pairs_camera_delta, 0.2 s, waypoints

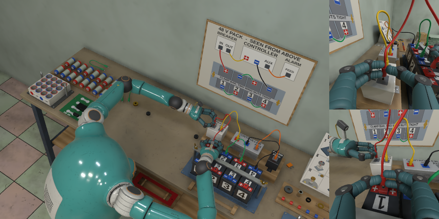R 251 164 1829, 33 -44 84, 93 28 -21, 3, tips 0 -13 131, 12 6 131, -12 9 132. L 270 67 1921, 90 44 -3, -35 67 -65, 3, tips 0 12 131, 12 -7 131, -12 -10 132. Base. Camera 1603, 5 -68 -73

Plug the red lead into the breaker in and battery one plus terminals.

R: position x=-1 y=+4 z=+5 rotation rx=+0.1 ry=+0.2 rz=-0.2 grip=-3 thumb thumb_x=+0 thumb_y=+25 thumb_z=-21 index index_x=+0 index_y=-19 index_z=-14 middle middle_x=+0 middle_y=-22 middle_z=-16 | L: position x=+0 y=+3 z=+4 rotation rx=+0.1 ry=+0.0 rz=-0.1 grip=-3 thumb thumb_x=+0 thumb_y=-19 thumb_z=-14 index index_x=+0 index_y=+14 index_z=-9 middle middle_x=+0 middle_y=+18 middle_z=-11 | base forward=+0 left=+0 turn_left=+0.0
